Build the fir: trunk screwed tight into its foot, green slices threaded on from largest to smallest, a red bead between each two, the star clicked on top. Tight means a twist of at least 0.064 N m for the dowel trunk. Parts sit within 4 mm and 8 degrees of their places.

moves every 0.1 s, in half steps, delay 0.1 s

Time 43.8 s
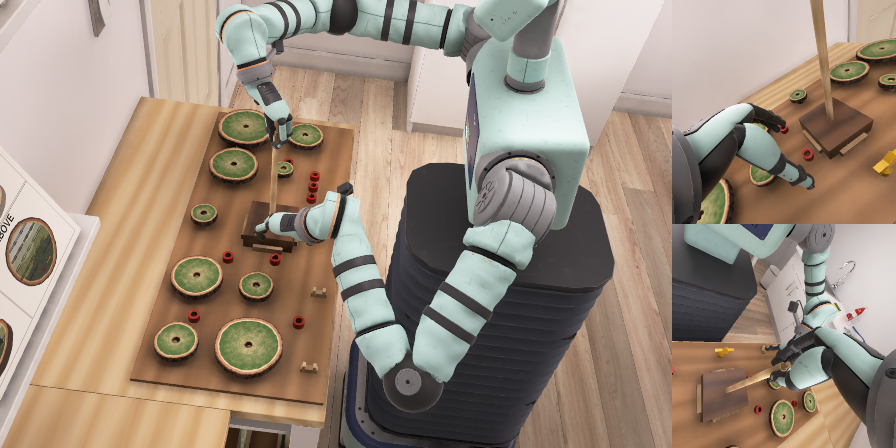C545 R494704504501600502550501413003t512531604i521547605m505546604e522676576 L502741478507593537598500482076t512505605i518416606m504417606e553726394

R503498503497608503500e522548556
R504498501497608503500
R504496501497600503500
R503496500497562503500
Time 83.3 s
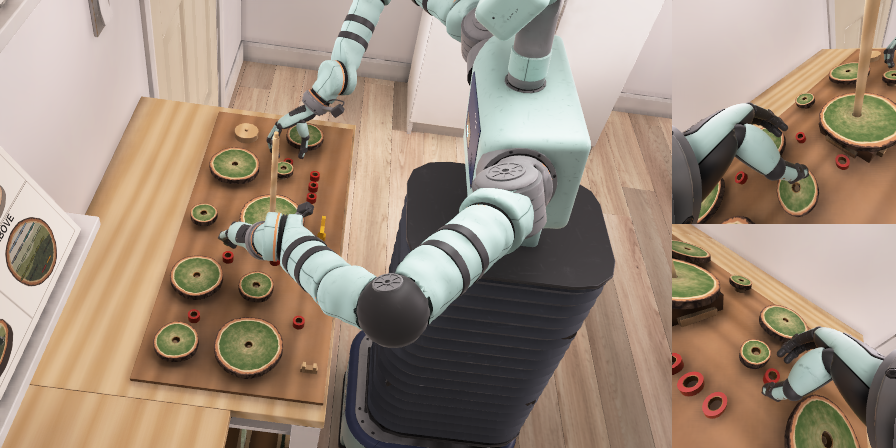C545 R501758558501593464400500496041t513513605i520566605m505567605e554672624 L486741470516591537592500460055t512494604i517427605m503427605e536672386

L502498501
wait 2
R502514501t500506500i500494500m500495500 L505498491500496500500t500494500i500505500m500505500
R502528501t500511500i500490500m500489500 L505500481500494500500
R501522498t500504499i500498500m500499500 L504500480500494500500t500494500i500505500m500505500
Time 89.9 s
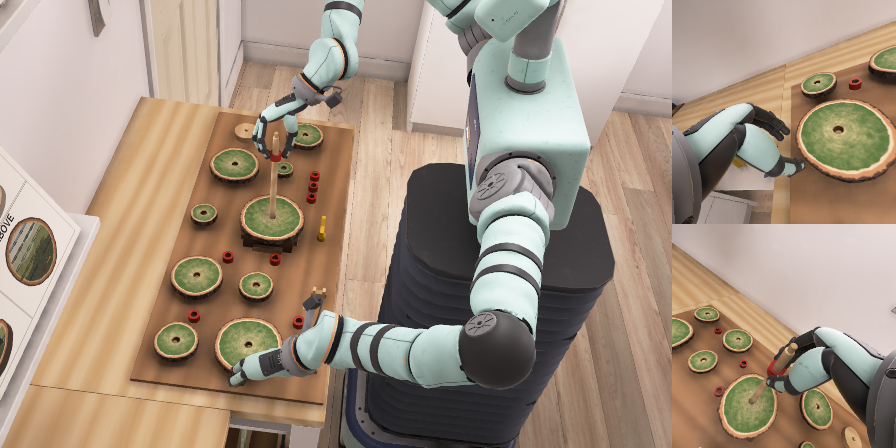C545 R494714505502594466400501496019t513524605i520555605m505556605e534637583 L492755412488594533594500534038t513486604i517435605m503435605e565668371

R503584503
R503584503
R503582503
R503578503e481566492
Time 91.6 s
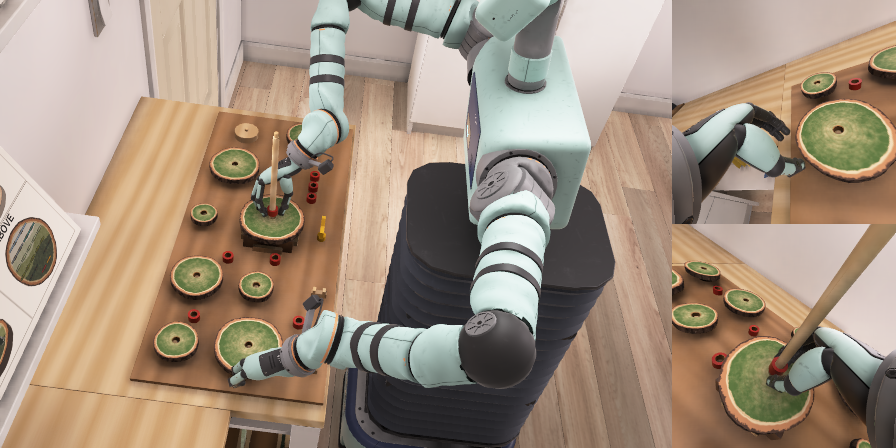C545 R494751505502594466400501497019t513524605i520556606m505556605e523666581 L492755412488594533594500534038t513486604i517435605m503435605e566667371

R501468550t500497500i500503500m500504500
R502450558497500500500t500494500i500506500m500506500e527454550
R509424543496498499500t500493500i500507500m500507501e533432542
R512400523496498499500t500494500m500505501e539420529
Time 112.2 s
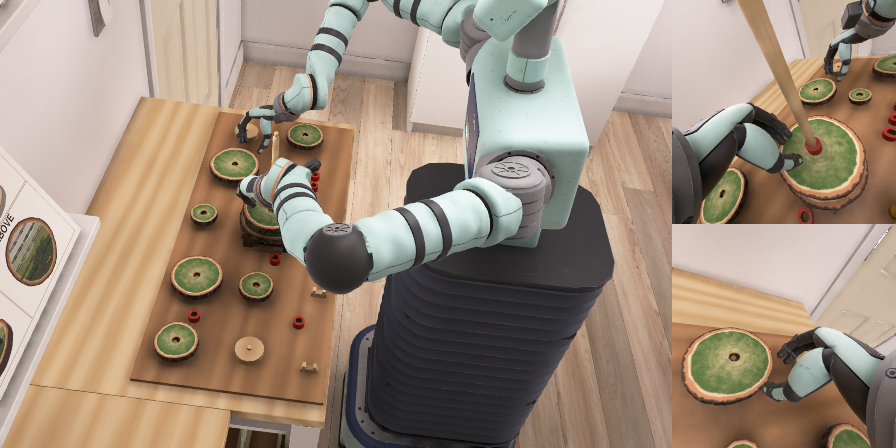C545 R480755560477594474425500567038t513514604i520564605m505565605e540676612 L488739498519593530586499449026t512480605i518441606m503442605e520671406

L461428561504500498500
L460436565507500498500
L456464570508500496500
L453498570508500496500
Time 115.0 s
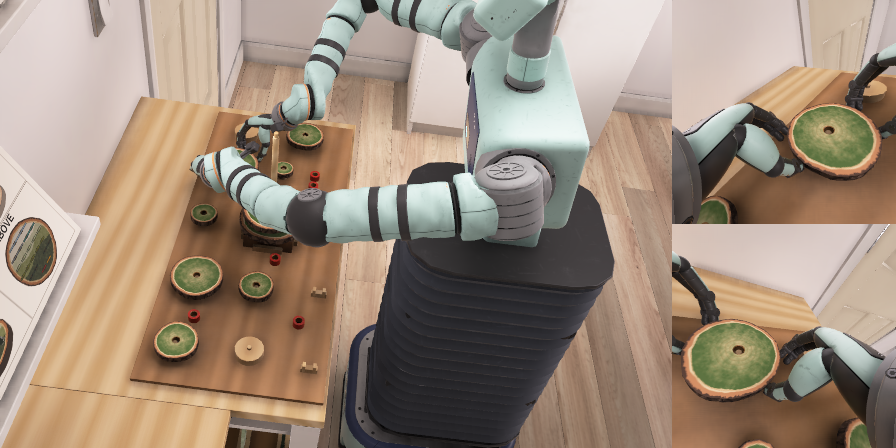C545 R479760559477594475427500569038t511514604i519565605m505565605e539682610 L462760536525587543587500450039t510486605i517435606m503435605e513697449

R501456496t503500500 L507456501t504499500
R501430496500494500500 L510430500500496500500
R499408494502492501500 L513408497500492500500t505499500
R502396488500492503500t503500500e511436509 L516396490501492498500
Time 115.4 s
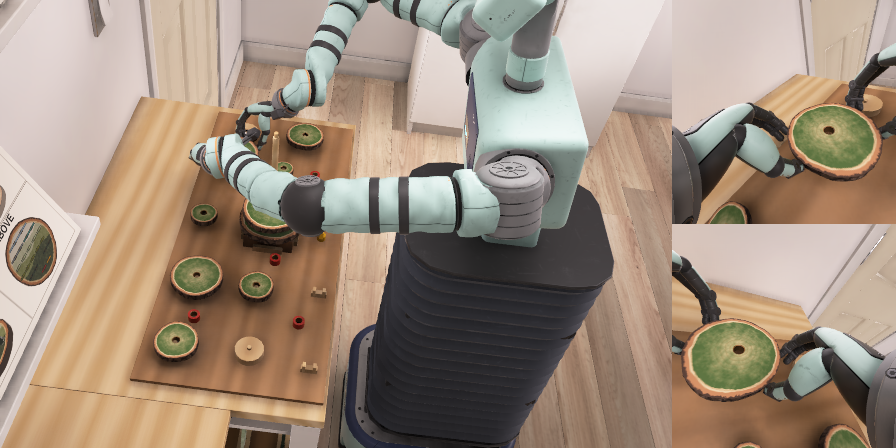C545 R479749559477594475426500567038t511514604i520566605m505565605e540677612 L462749536523587544588500452039t511487604i517435605m503435605e511688447

R502394481500490500500t504501500 L518394484501492498500t505498500
R504394475500490500500i502498500 L519394477500492500500t506498500i501502500
R507394472500490500500i502498501 L520396475500492500500
R507396472498490499500 L521396474500492497500t506498500i501502501e512426469
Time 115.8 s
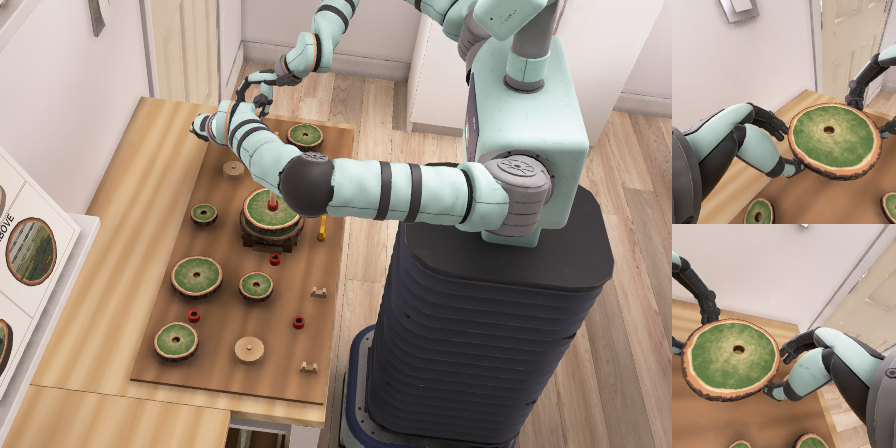C545 R479726556478594474422499562038t512514604i520566605m505565605e543664614 L465726531520587545591501458039t511487604i518435605m503435605e510670439

R505396471498490499500t504500500 L521394474500492497500e517428470
R507394469500490500500i501497500 L523394475501492498500t506497500e519434469
R509398466500488500500 L524400470501492498500i501503500
R516418446500488500500t505500501 L530420453500492500500
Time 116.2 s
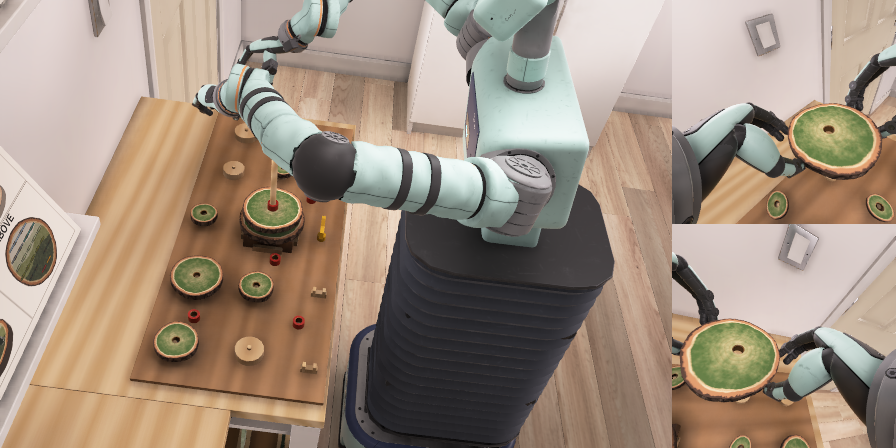C545 R481704551481594472417500556038t512514604i520566606m505565605e546652613 L468704525517587547594501465039t512487604i518434606m503435605e514654431

R522442428500488500500 L537442435500490500500
R526470420500490500500 L538470428501492498500
R525490425500492500500t505501500i500497499 L536492434500494497500t506497500
R519500441500494500500 L527502450500496497500i500504499
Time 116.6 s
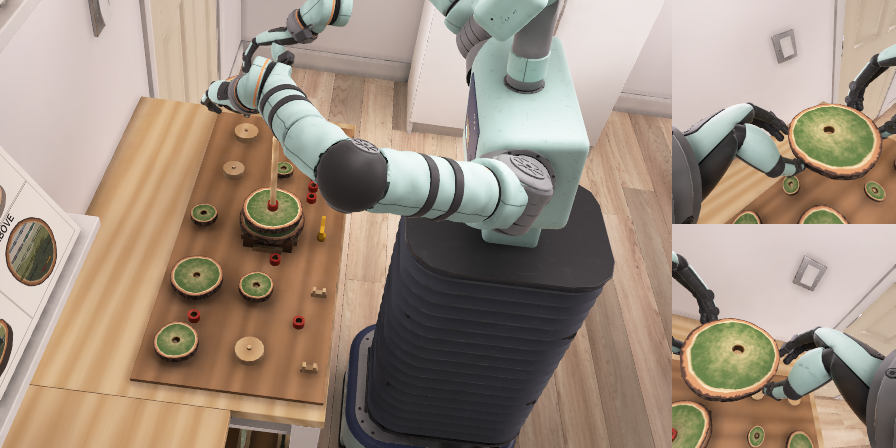C545 R485695537483594471414500550038t512514605i520565606m505565605e544645607 L474695510513587548596501472039t512487604i518435606m503435605e521645417

R513500459 L521502468
R509500473499496502500 L517500483500498497500t506496500
R508500481i501497500 L513498490t507496500
R508498486 L512498494
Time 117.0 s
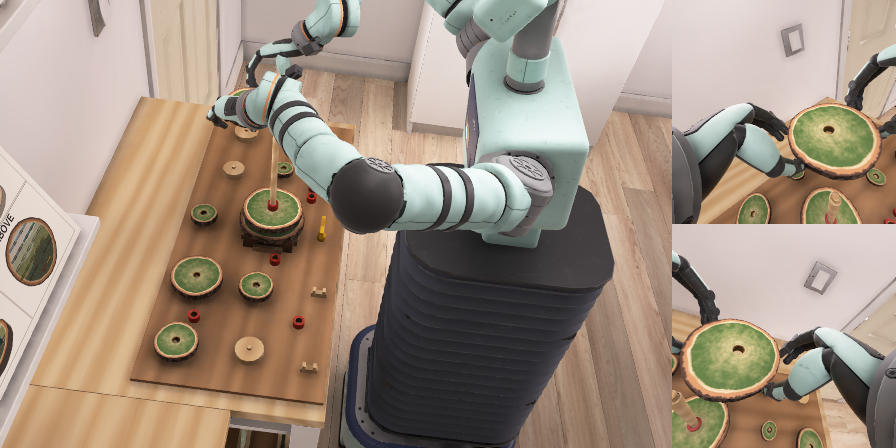C545 R487695529483594470412499548038t512513605i520565605m505565605e540643601 L477695503513587548597500474039t512487604i517435605m503435605e525644409

R506496489t506502500 L510500498500500500500i501504500
hold
R502498494 Lt507495500
R501498496i501496499
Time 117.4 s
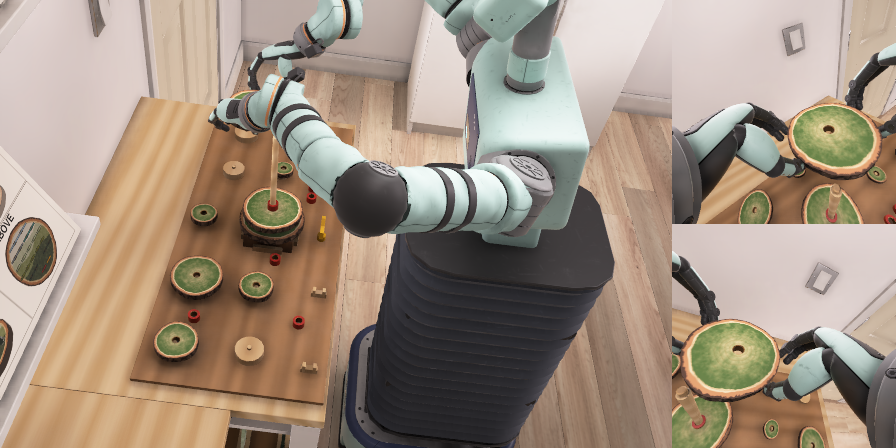C545 R488695528483594470412499548038t512514605i520565605m505565605e539643600 L478695501513587548597500474039t512487604i518435605m503435605e526644408

Lt508495500
Li501505500
R505496494 L507496503
R509496489t507502499i501496500e498492490 L514496498
R516498480 L520498491
R528498469 L532498480i500506499
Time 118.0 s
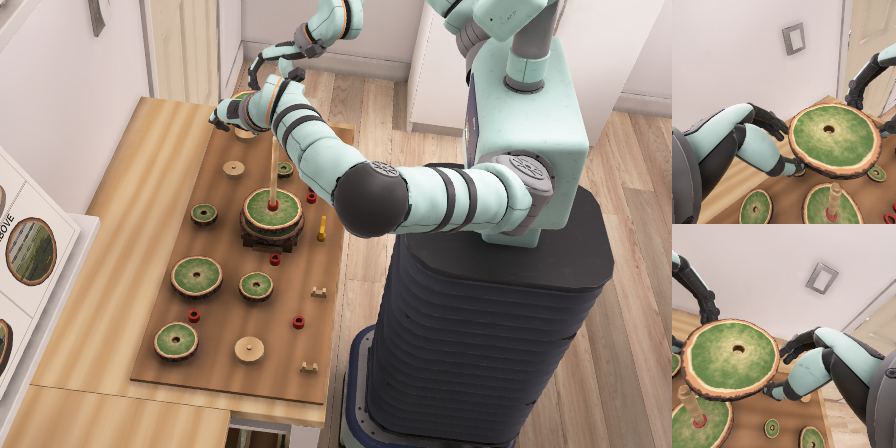C545 R489695528483594470412499548038t512514605i520565605m505565605e539642600 L479695501513587548597500474039t512486605i518434606m503435605e527644407

R537496460 L541498471
R536496462i501495500 L540498473e524492473
R529498467 L533498478i501506499
R523500475t507502501 L527500486t508495499
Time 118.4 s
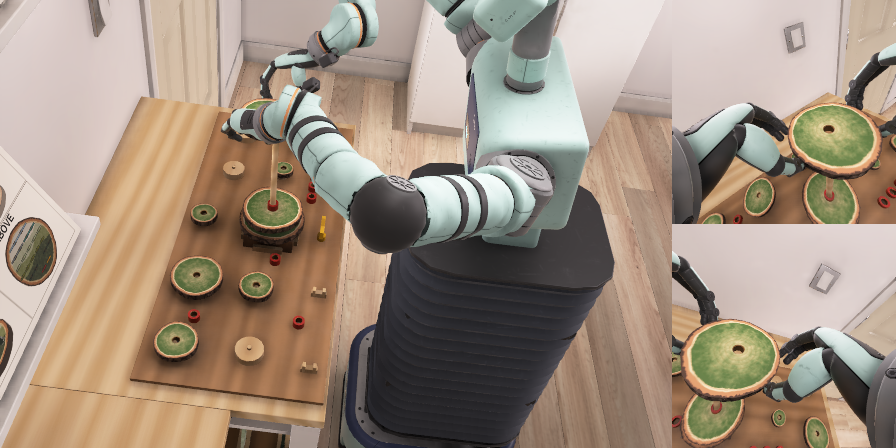C545 R495695521483594470412499548038t513514604i520565605m505565605e538638594 L485695494512587548597501474038t512486605i517435605m503435605e532643400

R517504483 L519504492
R510504488 L514504498
R506506492 L509506502
R504512495 L508512506t509495500
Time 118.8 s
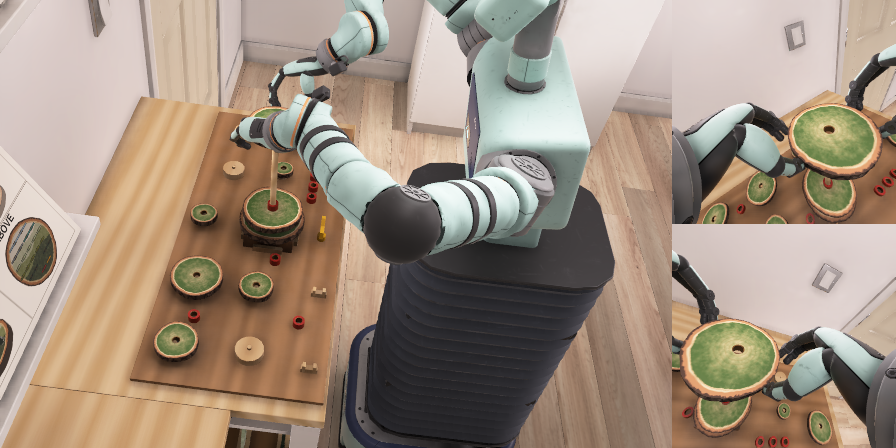C545 R499696518483594470412499548038t513513605i520565606m505565605e537637591 L489696491513587548597500474039t512486604i518435605m503435605e535644397

R501518496 L507518508
R501522496t506503500 L505524507
R501528496 L507530508
R501536496 L507538508
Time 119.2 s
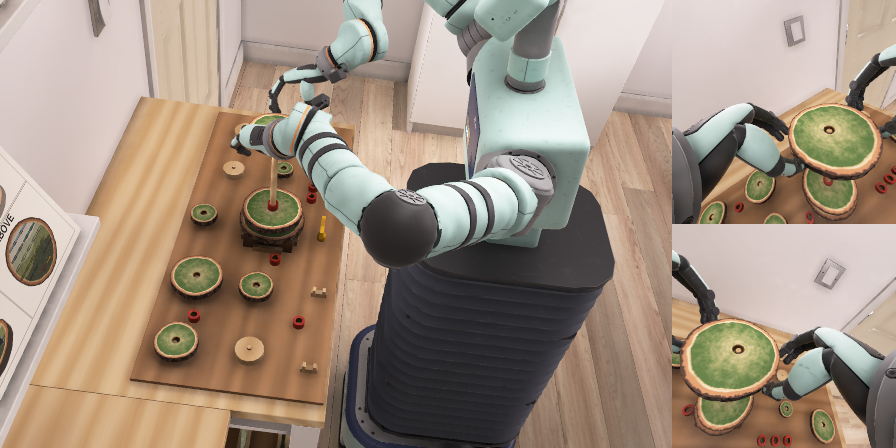C545 R499700517483594470412499548038t513513605i520565606m505565605e535639590 L489700490513587548597500474039t512487605i518435605m503435605e534646397

R501548496i501496499 L507548508t509494499
R501566496 L507566508
R501578496e468566492 L505578507
R501584496i501495499e466624511 L505584507
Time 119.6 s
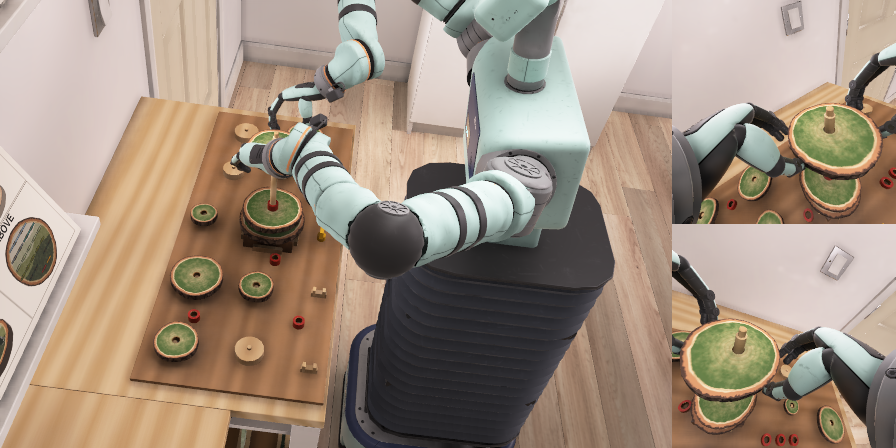C545 R499710518483594470412499548038t512514605i520565605m505565605e532645589 L489710491513587548597500474039t512486604i518435605m503435605e531652397

R501584496t507503499e473654517 L507586508
R503582497e488632511 L507582508
R504580495 L508578506
R502564494t506504500 L508562506t509493500
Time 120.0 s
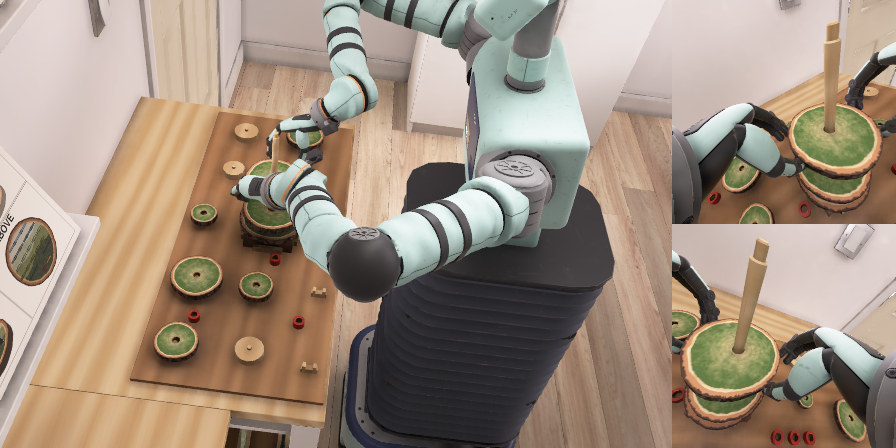C545 R499728518484594471412500548038t513513604i520565605m505565605e527672591 L488728491513587548597500474039t512487604i518435605m503435605e526665398

R501544496 L506546505
R501526496 L507528508i501506500
R503512497 L507512508
R503504497 L507504508
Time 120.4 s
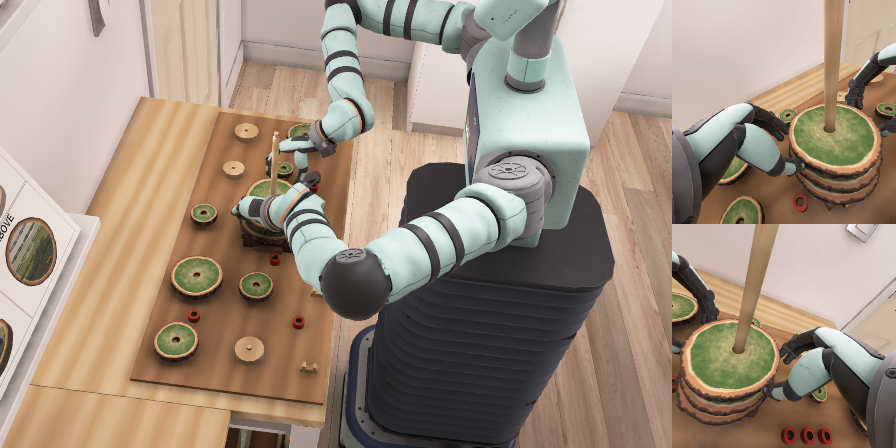C545 R499742517484594471412499548038t513514604i520565605m505565605e527681591 L489742490513587548597500474038t513486605i518435605m503435605e525674398

Ri500495500 Li500507499
Lt509494499
Ri500494500
Rt507501500i501496500m500502500 L505498507t509496499i500505499m500498500
R504498501 L503498500t509497499
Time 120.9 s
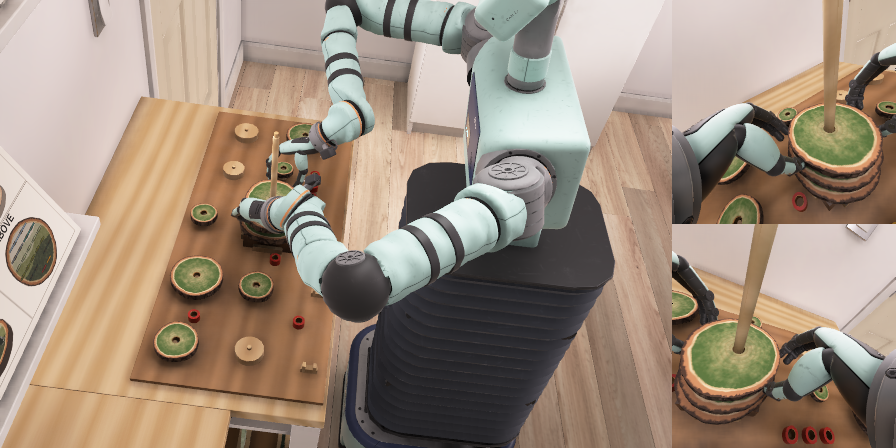C545 R499742518483594470412499548038t513514604i520565605m505565605e527682591 L489742490513587548597500474038t513486605i518436605m503435605e525675398

R508494509i501497500 L501494493i501504500
R515486523t506501500 L496488479t507498500i501502500
R518472535500496500500t503500500i500499500e519490541 L499486469497496500500t504499500i500498500
R515448543498488499500t497499500i499503500 L515504469492490501500t496502500i500495500e511492486
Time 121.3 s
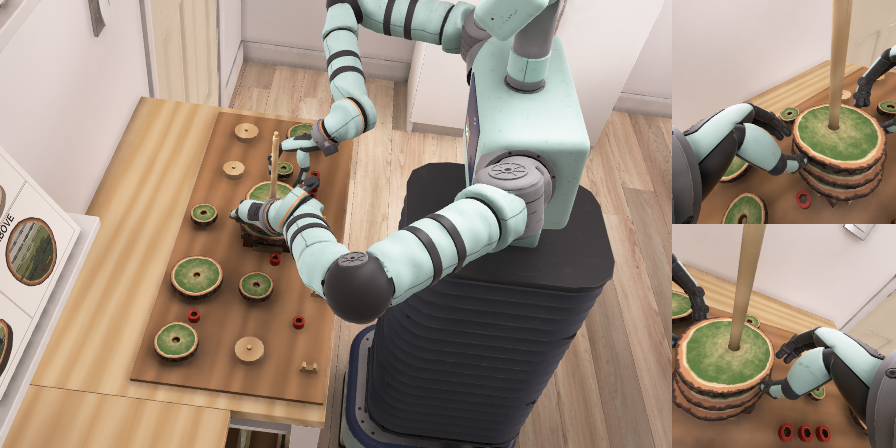C545 R500741520483594470412499547037t518514604i521562605m505566605e528681593 L488742488513587548596500474035t520484604i518439605m503433605e527674396

R505424542497480500500t494498500i499504500 L530528475485484503500t493504500i499495500
R492408535497470500500 L543550491479480504500t493504500
R484408526497464500500 L543562504482480503500t495503500
R480426525496462499500 L528556507490488502500
